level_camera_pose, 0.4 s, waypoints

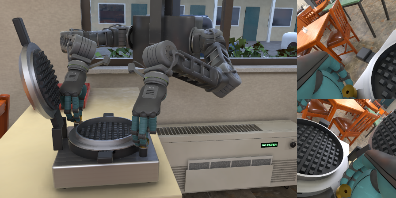R -215 296 771, -1 100 0, -15 0 -99, 21, tips 14 28 124, 24 64 125, 7 65 125, -10 40 60. L -7 295 616, 1 100 0, 27 0 96, 20, tips 17 -29 124, 24 -65 126, 5 -65 124, -10 -40 60. Base. Camera 1261, 1 29 96, 100 -2 0
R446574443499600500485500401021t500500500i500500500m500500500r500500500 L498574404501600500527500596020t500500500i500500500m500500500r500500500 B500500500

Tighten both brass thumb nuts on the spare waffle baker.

R446574443500600500419500441006t504531488i497486495m499486493r500501497 L498574404500600500587500550005t501470488i497517494m501512495r500499497
